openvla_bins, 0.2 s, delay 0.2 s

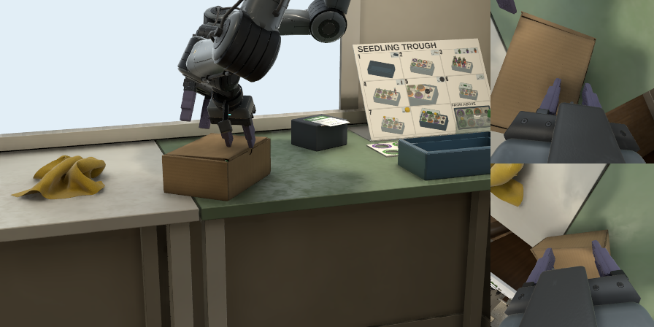R -124 -108 1854, -18 98 -10, 49 18 85, 74. L -12 -55 1729, 19 67 72, 95 5 -30, 44. Base. Camera 521, -2 -96 -27

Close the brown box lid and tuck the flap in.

158 119 143 123 152 157 110 128 129 128 128 129 126 117 128 128 128
